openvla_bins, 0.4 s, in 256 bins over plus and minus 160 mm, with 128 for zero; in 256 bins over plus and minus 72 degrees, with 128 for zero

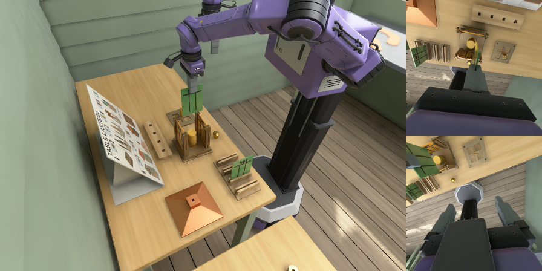R 27 -362 931, -2 69 72, -30 -69 66, 94. L -41 -175 873, -1 70 72, -43 -65 63, 2. Base. Camera 806, 2 -69 -72

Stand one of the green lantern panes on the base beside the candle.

128 128 128 128 128 128 255 115 123 137 128 128 128 0 128 128 128
